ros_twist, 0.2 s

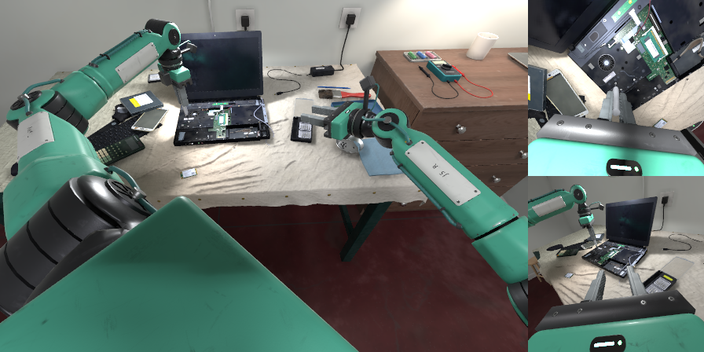R 609 333 188, -1 97 -26, 100 0 0, 40. L 474 757 111, 1 -2 -100, -3 -100 2, 12. Camera 113 56 578, 48 44 -76, 67 -74 0

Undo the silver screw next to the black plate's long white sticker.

right_twist: {linear: {x: 0.000, y: 0.000, z: 0.000}, angular: {x: 0.00, y: 0.00, z: 0.00}}
right_gripper: {position: 0.040}
left_twist: {linear: {x: -0.003, y: -0.003, z: 0.003}, angular: {x: -0.01, y: -0.05, z: -2.01}}
left_gripper: {position: 0.000}
